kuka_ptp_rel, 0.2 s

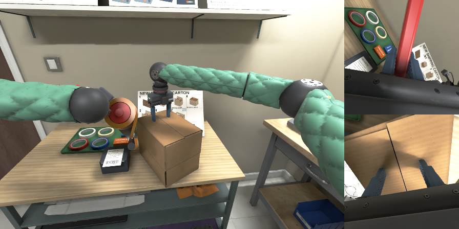R joints 99 18 -91 85 98 -93 -147, 832 68 231, 0 0 -100, 55 -83 0, 69. L joints 124 57 -113 139 39 -95 -37, 680 279 351, 87 34 -36, 50 -61 62, 22. Torso joints 602. Base. Camera 154 5 573, 90 1 -44, 2 -100 0

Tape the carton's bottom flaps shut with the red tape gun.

R: GRIP(70.0)
L: PTP_REL {A1 -0.20, A2 -4.96, A3 0.96, A4 -0.08, A5 -3.51, A6 0.58, A7 0.63}
L: GRIP(0.1)
